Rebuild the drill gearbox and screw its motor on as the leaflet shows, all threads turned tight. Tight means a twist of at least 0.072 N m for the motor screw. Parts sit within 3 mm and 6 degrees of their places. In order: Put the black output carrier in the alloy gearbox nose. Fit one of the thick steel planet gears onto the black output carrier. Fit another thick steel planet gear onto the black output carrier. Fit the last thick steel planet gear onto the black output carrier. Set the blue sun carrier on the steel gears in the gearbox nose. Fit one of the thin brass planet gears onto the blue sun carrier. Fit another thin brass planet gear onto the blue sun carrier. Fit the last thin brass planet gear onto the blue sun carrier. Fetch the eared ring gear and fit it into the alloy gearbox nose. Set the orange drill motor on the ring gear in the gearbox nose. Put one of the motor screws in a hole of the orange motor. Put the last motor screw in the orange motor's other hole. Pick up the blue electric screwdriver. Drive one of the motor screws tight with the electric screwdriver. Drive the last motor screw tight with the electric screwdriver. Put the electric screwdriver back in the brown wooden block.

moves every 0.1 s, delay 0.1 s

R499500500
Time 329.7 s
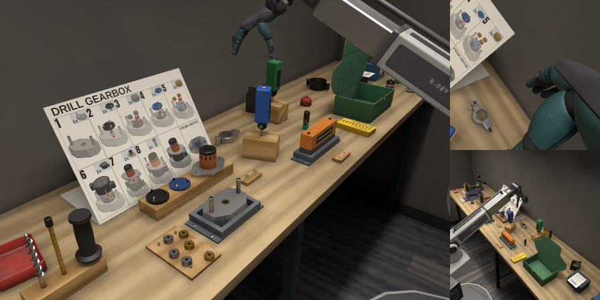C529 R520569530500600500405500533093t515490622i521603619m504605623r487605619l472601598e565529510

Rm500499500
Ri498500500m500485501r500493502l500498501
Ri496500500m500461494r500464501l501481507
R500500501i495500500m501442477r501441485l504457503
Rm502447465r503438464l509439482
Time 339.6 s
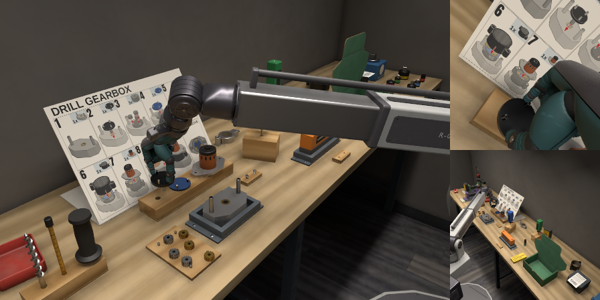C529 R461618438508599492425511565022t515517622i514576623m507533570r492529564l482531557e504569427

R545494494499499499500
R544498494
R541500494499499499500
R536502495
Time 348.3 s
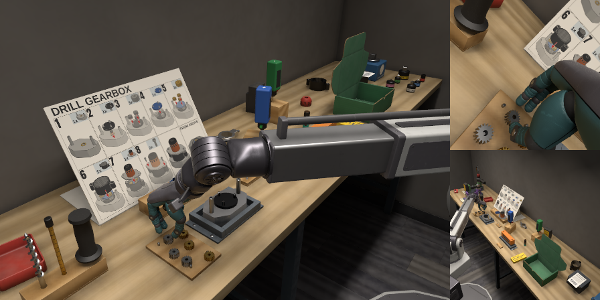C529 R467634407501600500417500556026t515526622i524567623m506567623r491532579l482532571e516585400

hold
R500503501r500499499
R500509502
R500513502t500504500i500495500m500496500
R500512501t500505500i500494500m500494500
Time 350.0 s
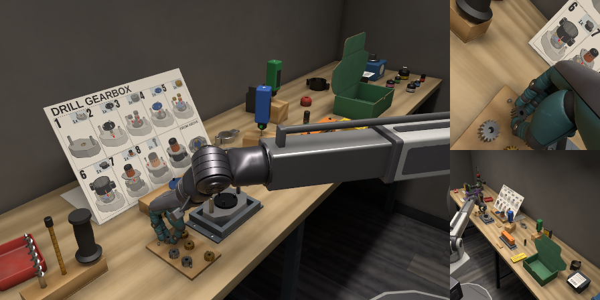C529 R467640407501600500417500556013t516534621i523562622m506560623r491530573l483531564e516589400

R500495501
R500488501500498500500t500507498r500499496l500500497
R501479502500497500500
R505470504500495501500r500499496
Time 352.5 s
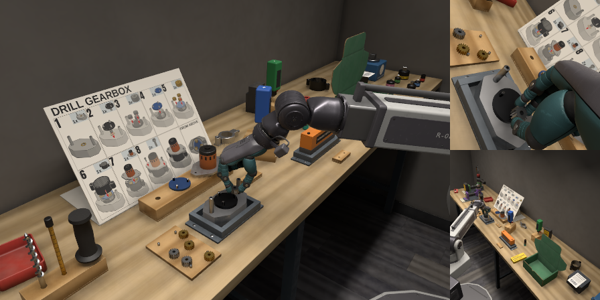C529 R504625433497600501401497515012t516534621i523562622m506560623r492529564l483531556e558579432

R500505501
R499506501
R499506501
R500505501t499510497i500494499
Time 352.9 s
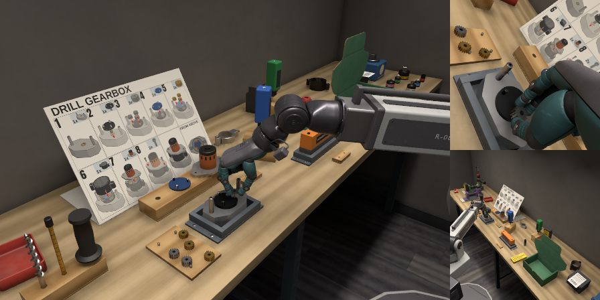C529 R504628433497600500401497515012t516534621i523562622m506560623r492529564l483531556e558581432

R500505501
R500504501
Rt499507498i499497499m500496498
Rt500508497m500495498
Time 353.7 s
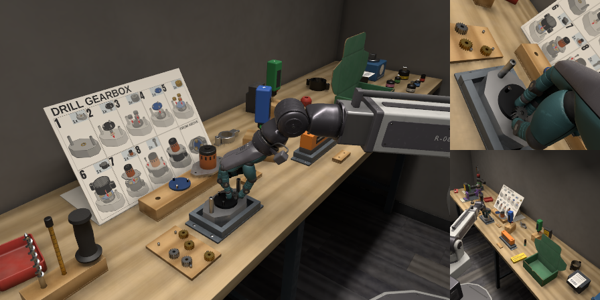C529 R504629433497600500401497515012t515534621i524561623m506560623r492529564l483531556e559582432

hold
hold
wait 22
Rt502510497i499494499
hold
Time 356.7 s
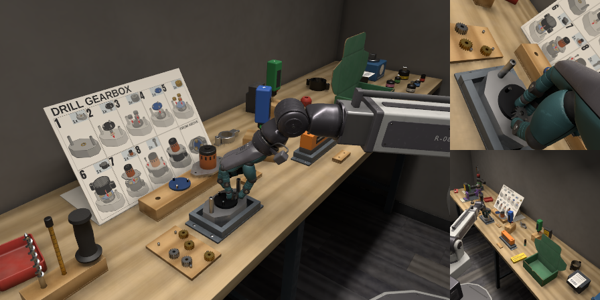C529 R504630433497600500401497515012t516533622i523560622m506559622r492529564l483531556e559582432

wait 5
Rt500509497i499495499m500496498
Rt500504499i500498500m500498500r500500499
Rt500499500i500501500m500501500r500500501l501500500
Rr499500500l499500500
Rt500499500i500501500m500501500r500500499l499500500
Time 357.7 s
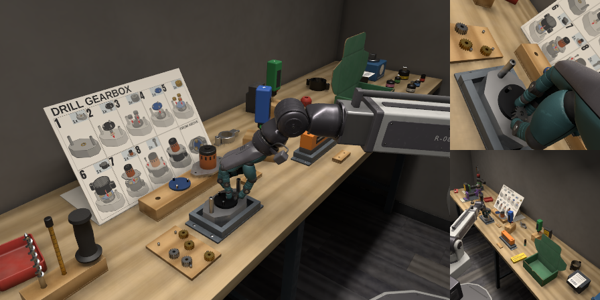C529 R504629433497600500401497515014t515532622i524561623m506560623r492529565l484531556e558582432

Rt500499500i500501500m500502500r500500499l500500501
Rt500498500i500502500m500503500l501500500
Rt500495500i500506500m500508500r500500503l501500502
Rt500496500i500505500m500509501l500501505
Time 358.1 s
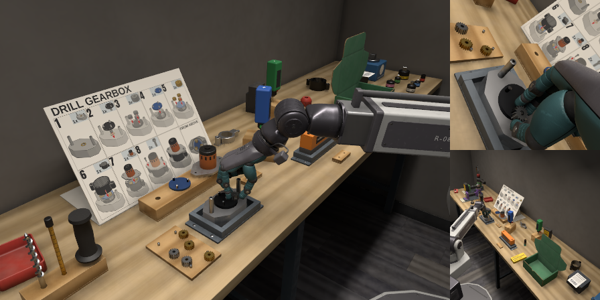C529 R504630433497600500401497515017t515531622i524563623m505561622r492529565l483531556e559582432

R499500501t500498500m501509501r499501509l500500506
Rm501507501l499501510
R499495501r499501505l500500505
R500489501r500501503
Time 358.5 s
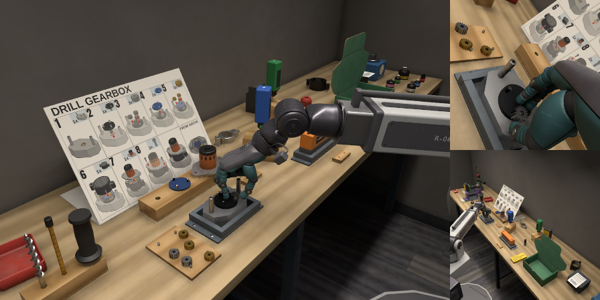C529 R504629433497600500401497515027t515528622i524568623m506570623r492530573l482531564e558582432

R495480496500499500500m500498500r500501503l500501502
R489472489500497500500t500499500m500497500r500501503l500501505
R479474478500496499500m500497500r500501503l500501505
R469482468500496499500m500498500
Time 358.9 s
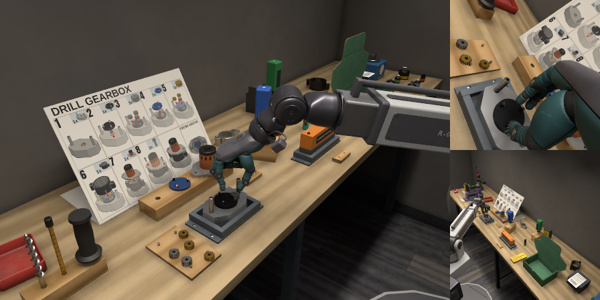C529 R501620429497600500401497513026t515527622i524568623m506570623r491531577l482532568e556575430

R464490462500496499500
R463496461499496500500
R463502461499496500500
R464507461500495500500
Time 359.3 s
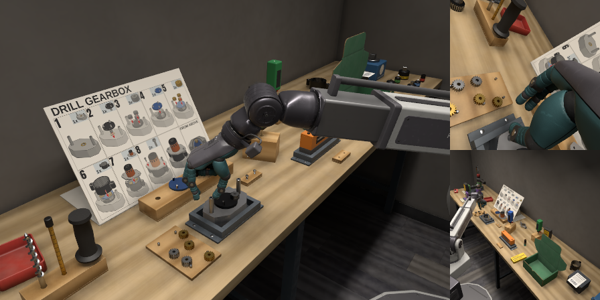C529 R486616413499600500400499507026t515527622i524568623m506568623r492531579l482532570e541570419

R468516465500495500500
R473525472499496500500
R481529482499497500500
R490529489499497500500
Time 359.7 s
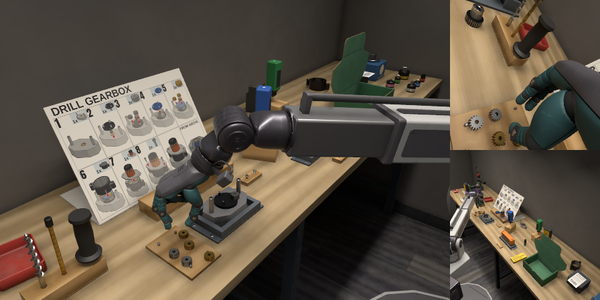C529 R473624398500600501400500500026t515527622i524568623m506568623r492531579l482532570e526575407

R496524495
R498518499500499500500
R499510501
R500504502
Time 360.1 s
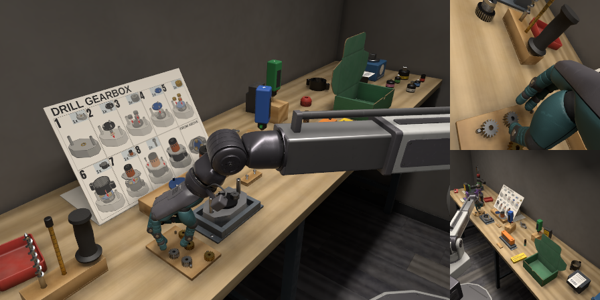C529 R471634396500600500400500498026t515527622i524568623m506568623r492531579l482532570e523584405

hold
hold
R499506501
R499512501t500501500i500499500m500499500
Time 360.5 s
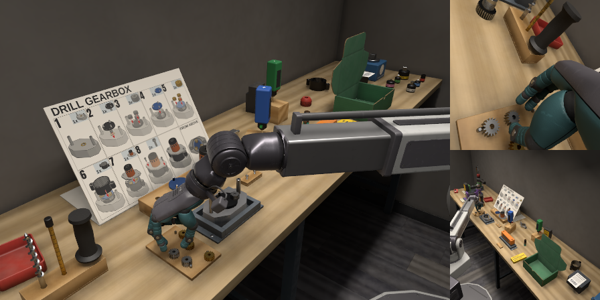C529 R471635396500600500400500498026t515527622i524568623m506568623r492531579l482532570e523586405

R500513501t500504500i500496500m500496500
R500510502m500496500
R500505501t500504500i500495500m500496500
R500501501t500504500i500495499m500495500
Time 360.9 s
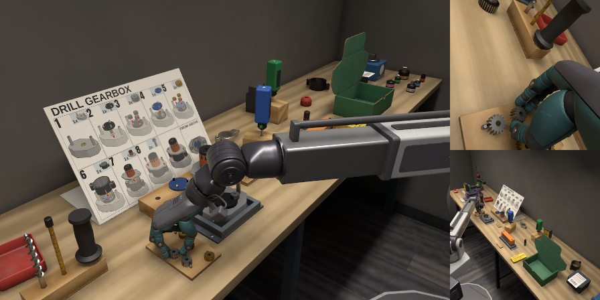C529 R471640396500600500400500498020t515530622i524564623m506565623r492531579l482532570e523589405

Rt500504500
Rt500504500i500496499m500495500
Rt500501500i500502501m500499500
Rt500506498i499499500m500497499r500499497l500500499
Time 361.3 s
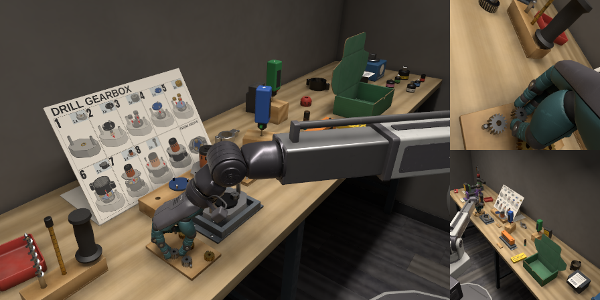C529 R471640396500600500400500498014t515532622i524561622m506561623r492531579l482532570e523589405

Rt501512495i499497499m500495497r500499496l501499497
Rt500509496i499497499m500496497l501499496
Rt500509497i499496499m499494498r500499496l502499496
Rt500508498i499495499r500499496l502500496
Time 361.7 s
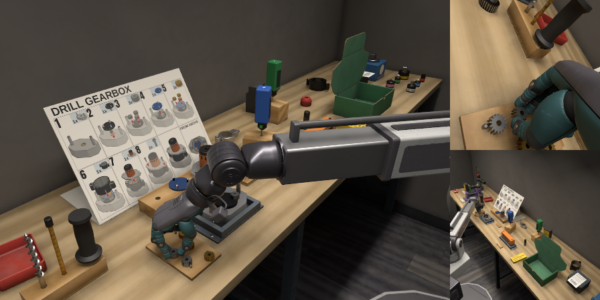C529 R471640396500600500400500498013t516534621i524562622m507562622r492530575l483531567e523589405

Rr500499496l501500496
R500497501r500499496l501499496
R500492501t500509497r500499496l500499496
R500482501500501500500r500499496
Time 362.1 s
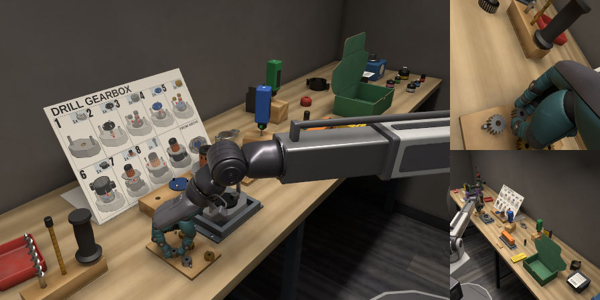C529 R471639396500600500400500498012t515534622i523561622m506560623r492529571l484530561e523589405

R500471501t500510496r500499496l500500498
R500459501499502500500m500494497r500499496l500501498
R500451501499503500500r500500496
R500447501500503500500t500510497l500501499
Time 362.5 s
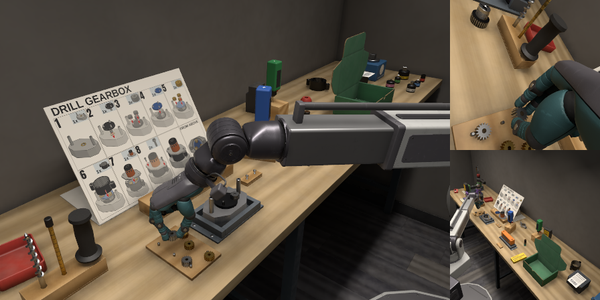C529 R471625396500600500400500500012t515534621i523561622m506561623r492528567l483530558e523579405

R500446501500503500500t500512496i500494499m500493497r500500497
R500446501500503500500r500500497
R500446501500503500500i499494499
R500446501500503500500r500501498
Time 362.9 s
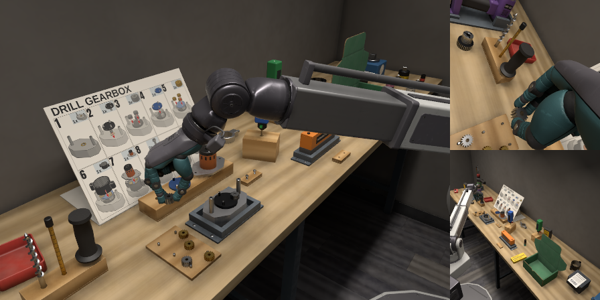C529 R471601396500600500400500505012t515534621i524560622m506560623r492528565l483531557e523559404

R500446501500503500500
R500446501500504500500
R500446501500504500500
R500446501500503500500
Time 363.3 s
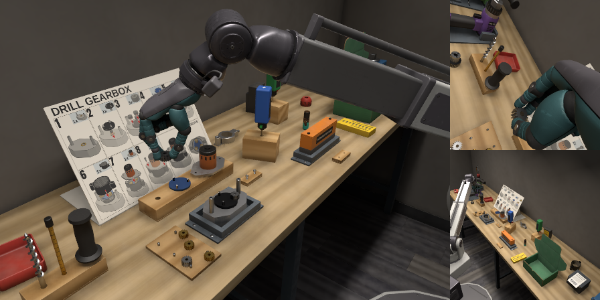C529 R471578396499600500401499510012t515534622i523560622m506560623r492529564l483531557e523539402

R500446501500503500500
R504447500500503500500
R511451497500503500500
R526467492500503500500
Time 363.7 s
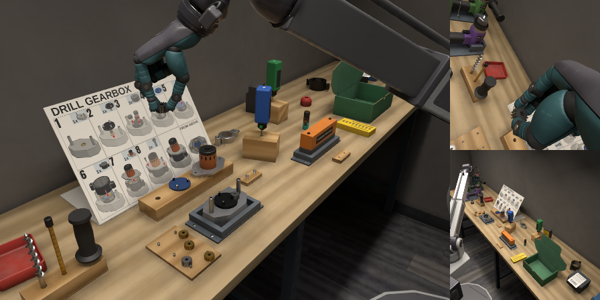C529 R473554395499600500401499515012t515534622i523560622m506560623r492529564l483531557e522518400

R541484487500503500500
R549494483500503500500
R551499483500503500500
R551501483500503500500
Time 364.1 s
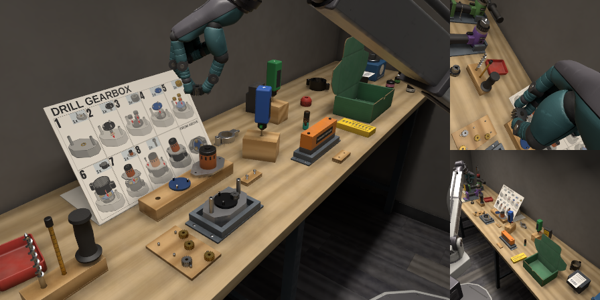C529 R490547389498600500402498520012t515534622i523560622m506560623r492529564l483531557e537510395

R551502483500503500500
R551501483500503500500
R547501488500503499500
R527501511500503499500
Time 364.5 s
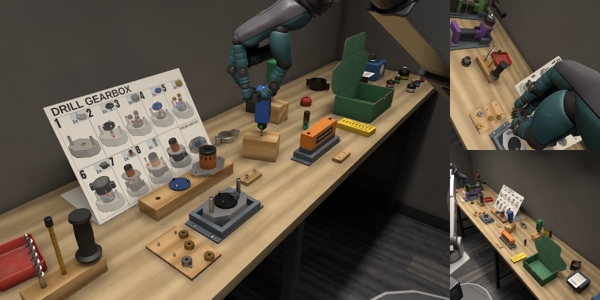C529 R512548381497600501403497524012t515534622i523560622m506560623r492529564l483531557e558512387

R503501535500503499500
R485501548500503499500
R477500550500503500500
R475500550500503500500
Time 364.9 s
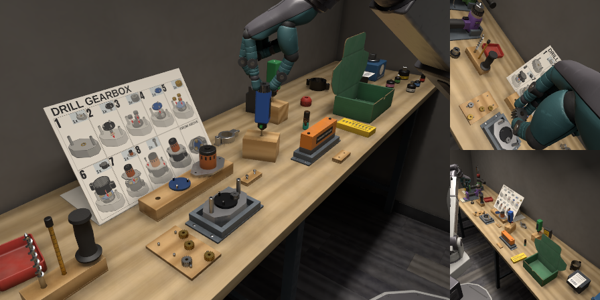C529 R511548398498600501404498529012t515534622i523560622m506560623r492529564l483531557e560512400

R476500550500503500500
R475501550500503501500
R476505548501503501500
R481520538501504500500
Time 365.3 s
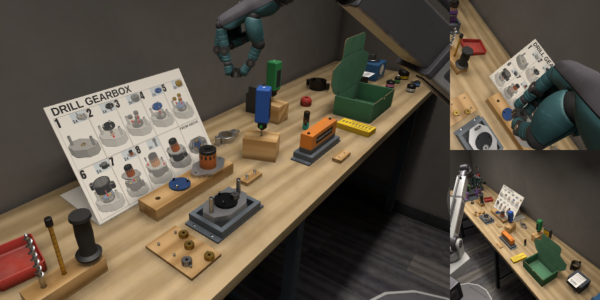C529 R502548417498600500406498533012t515534622i523560622m506560623r492529564l483531557e552512412

R488537525500504500500
R494548513500503501500
R498553506501503501500
R499554502501503501500
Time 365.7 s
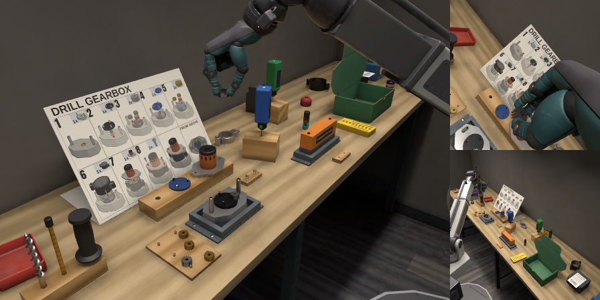C529 R498564426498600501407498537012t515534622i523560622m506560623r492529564l483531557e548524421

R500554500500503501500
R500554501500504500500
R500554501500504500500
R499553501500503500500
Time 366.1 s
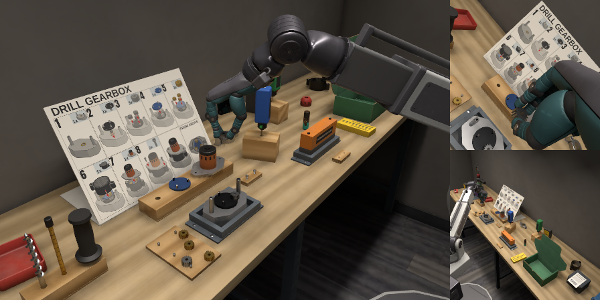C529 R498588426497600501409497542012t515534622i523560622m506560623r492529564l483531557e549545420

R499553501500503500500
R500550501500503501500
R500546501500502501500
R500538501500502500500
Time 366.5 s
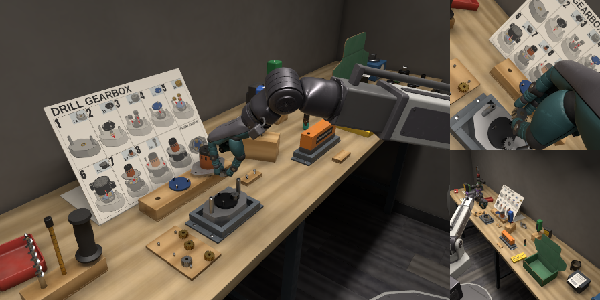C529 R498611426496600502411496546012t515534622i523560622m506560623r492529564l483531557e550565418

R500531501500502500500
R500524502
R500517502
R499508501
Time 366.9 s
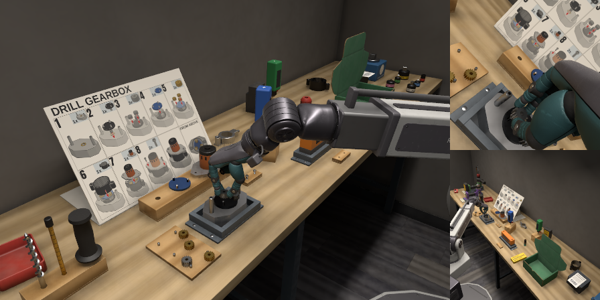C529 R498624426497600502412496548012t515534622i523560622m506560623r492529564l483531557e550578418

hold
hold
hold
R500501502499500500500
R499503502498500500500
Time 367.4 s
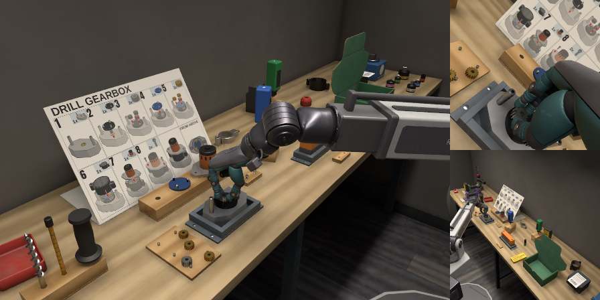C529 R498625426496600502412496548012t515534622i523560622m506560623r492529564l483531557e550578418

R498504502
R499504501
R500505501
R500506501
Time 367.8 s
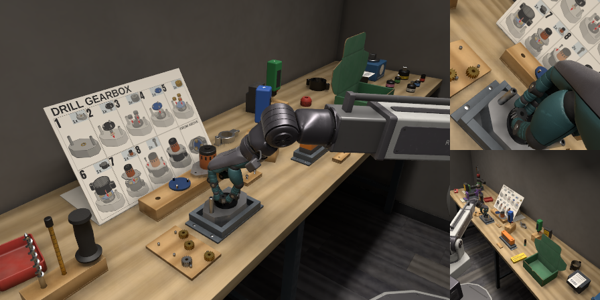C529 R497626426497600500412497548012t515534622i523560622m506560623r492529564l483531557e550579419

R500506501
R500505501
R499504501
Rt501512496m500492497
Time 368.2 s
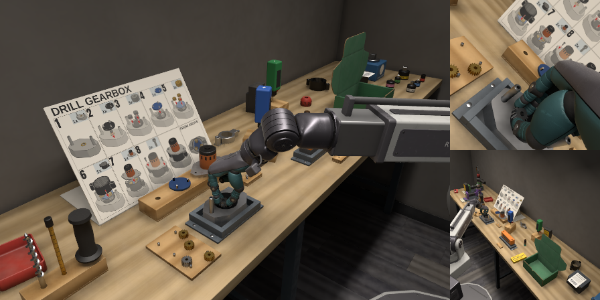C529 R497629426496600500412497548012t515534621i523560622m506560623r492529564l483531557e550581418

R500501502
hold
hold
Rt501507498i500497499m500495498
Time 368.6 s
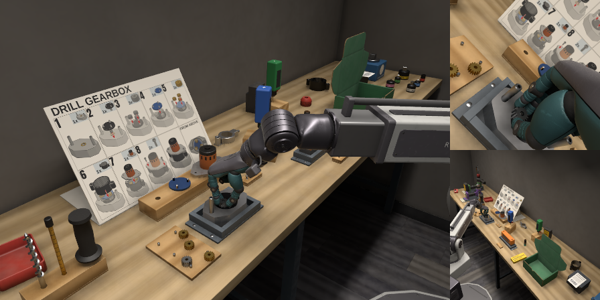C529 R497629426496600500412497548012t515534622i523560622m506560623r492529564l483531557e550582419

Rt500501500i500499500m500499500r500500499
Rt500499500i500501500m500501500r500500501
Rr499500500
Rt500499499i500501500m500501499r500500499
Rt500499500i500501500m500501500r500500499
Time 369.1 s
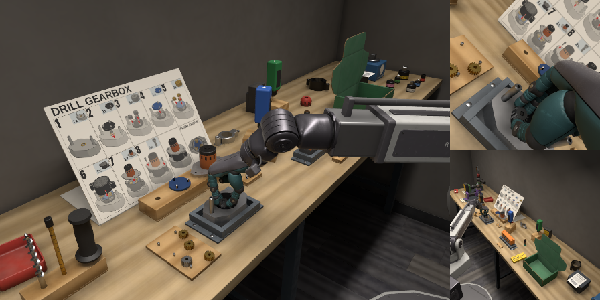C529 R497629426496600500412497548015t515532621i524562623m506562623r492529565l483531557e550582419

Rt500495500i500505500m500504500
Rt500493501i500507500m500506500r500500503l499501504
Rt500493501i500505500m500507500l500500508
Rt500494501i500502500m500504500r499501509l500499508
R500498501t500499500l500500508
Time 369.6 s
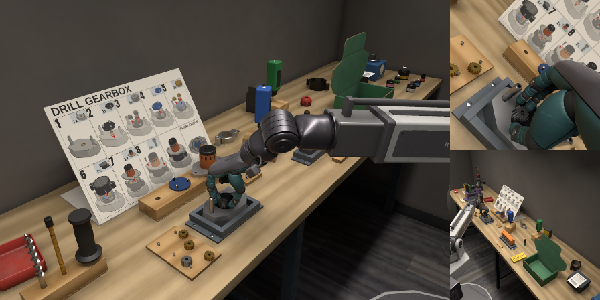C529 R497630426496600500412497548028t515526622i524568623m506568623r492529570l482531563e550582419

R500492501t500502500l500501504
R499483501m500499500r500501503l500502504
R499471501499499500500r500501503l500501502
R500460501499498499500l500501504
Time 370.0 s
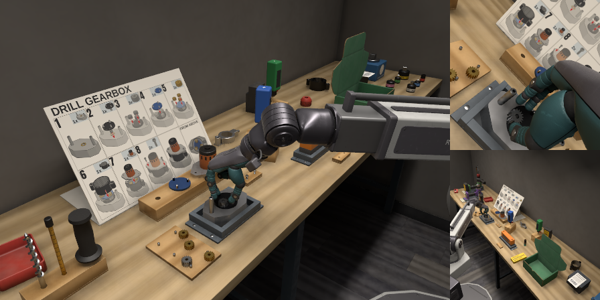C529 R497624426496600500412497548026t515527622i524568623m506568623r492530575l482532568e550579418

R500452501500497499500l500500502
R500447501500497500500r500501501
R500445502500497500500l500500501
R500445502500497500500
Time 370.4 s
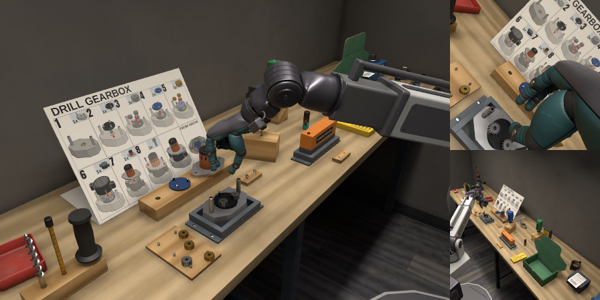C529 R498600426497600500410497544025t515528622i524568623m506568623r492531578l482532570e549557420

R499445502500497500500
R499446502500497500500
R500446502500497499500
R500445502500497499500
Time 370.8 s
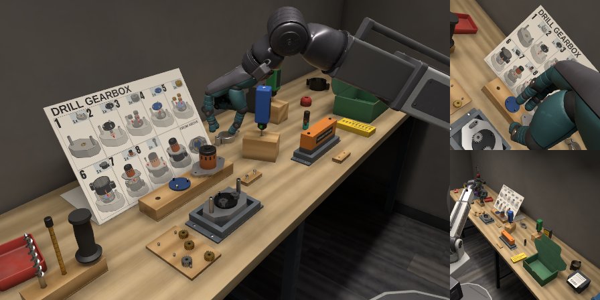C529 R497579426497600500408497540025t515527622i524568623m506568623r492532578l481532570e549542420

R499445501500497500500
R500446500500497500500
R503447498500497499500
R509454491500497499500
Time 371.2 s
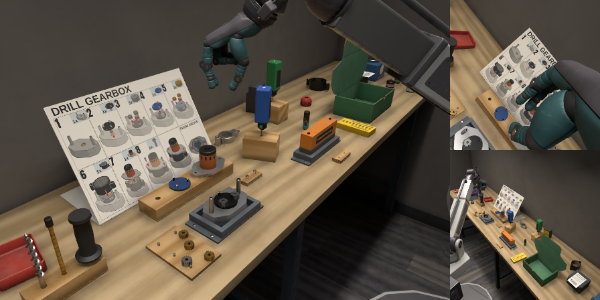C529 R498555425498600500407498536025t515527622i524568623m506568623r492532578l481532570e547521421

R520470477500497500500
R529485466500497500500
R533495461499497500500
R534499459499497499500
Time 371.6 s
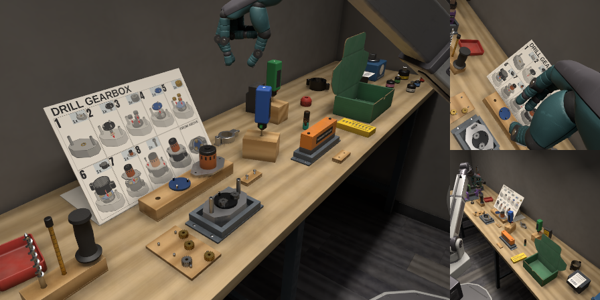C529 R509544411497600500405498531025t515528622i524568623m506568623r492532578l481532570e558509411

R535501459500497499500
R535501459500496499500
R534501459499496499500
R520501463499497499500
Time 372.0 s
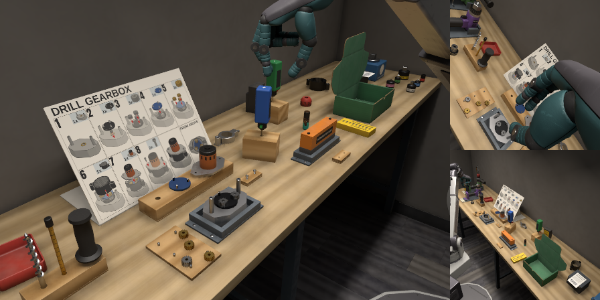C529 R523543395498600500404498527025t515528622i524568623m506568623r492532578l481532570e568509400

R490501476499497499500
R463501489499497499500
R448500500500497499500
R444499506500497500500
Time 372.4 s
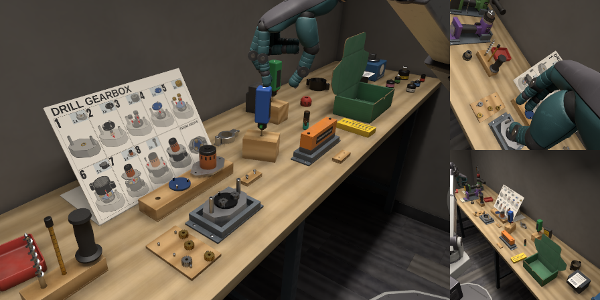C529 R516544386499600500403499523025t515528622i524568623m506568623r492532578l481532570e566509392

R444500508499497500500
R444501508499497501500
R443502508500497501500
R449510508500497501500
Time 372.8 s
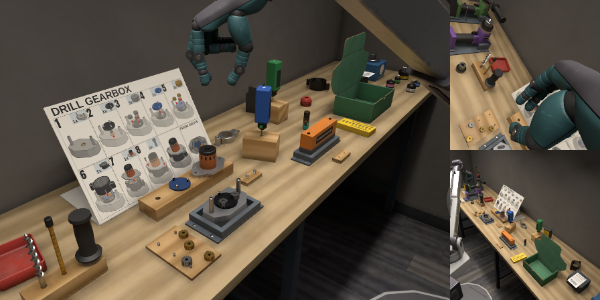C529 R493544388500600500402500518025t515528622i524568623m506568623r492532578l481532570e544507393

R461527507500497501500
R476543505500497501500
R489551503500497501500
R497555502500497500500t500499500
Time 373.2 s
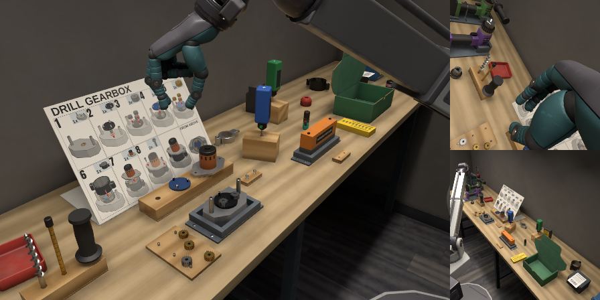C529 R479557390500600500401500513025t515528622i524568623m506568623r492532578l481532570e529515396

R500556502500497500500
R500555502500497500500
R499554502500497500500
R499555502500497500500
